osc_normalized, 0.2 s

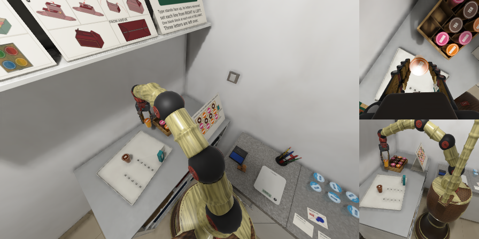R 730 215 1020, -1 0 -100, -29 -96 1, 52. Base. Camera 55 170 1751, 62 -21 -76, -32 -95 0

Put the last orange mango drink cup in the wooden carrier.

[0.194, -0.218, -0.007, 0.000, 0.000, 0.000, 0.34, 0.000, 0.000, 0.000]
